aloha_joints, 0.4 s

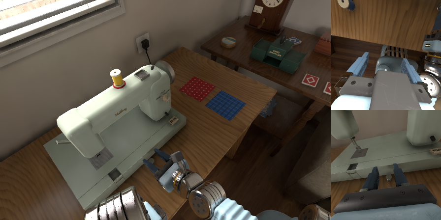R joints -98 60 -87 108 -110 -6 -28, 583 44 60, 95 2 -32, 2 -100 0, 42. L joints -23 8 -1 74 -19 105 19, 425 204 131, 0 0 -100, 0 -100 0, 94. Torso joints 237. Camera 345 178 632, 48 -42 -77, -71 -70 -6
[-0.402, 0.140, -0.009, 1.299, -0.333, 1.828, 0.328, 1.00, -1.709, 1.053, -1.511, 1.883, -1.925, -0.111, -0.497, 0.44, 0.237]

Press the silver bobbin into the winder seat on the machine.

[-0.402, 0.140, -0.009, 1.300, -0.332, 1.827, 0.328, 1.00, -1.712, 1.071, -1.513, 1.893, -1.919, -0.109, -0.485, 0.44, 0.237]
